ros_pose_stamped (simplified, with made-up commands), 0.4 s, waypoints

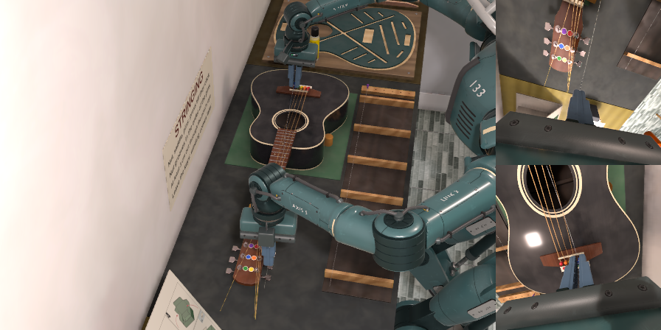R 554 -322 817, 2 1 -100, 100 -2 2, 5. L 491 338 854, -2 8 -100, -100 -8 1, 0. Base. Camera 284 1339 2086, 17 -71 -69, -98 -22 -2
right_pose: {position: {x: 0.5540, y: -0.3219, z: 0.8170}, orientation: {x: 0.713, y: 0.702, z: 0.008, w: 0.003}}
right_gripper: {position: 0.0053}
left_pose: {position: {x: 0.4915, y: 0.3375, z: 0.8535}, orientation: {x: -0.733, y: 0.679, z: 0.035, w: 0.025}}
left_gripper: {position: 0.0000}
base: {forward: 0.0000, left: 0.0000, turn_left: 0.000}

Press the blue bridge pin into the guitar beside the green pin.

right_pose: {position: {x: 0.5545, y: -0.3220, z: 0.8047}, orientation: {x: 0.712, y: 0.702, z: 0.009, w: 0.000}}
right_gripper: {position: 0.0000}
left_pose: {position: {x: 0.4916, y: 0.3373, z: 0.8542}, orientation: {x: -0.733, y: 0.679, z: 0.035, w: 0.025}}
base: {forward: -0.0001, left: -0.0001, turn_left: 0.000}
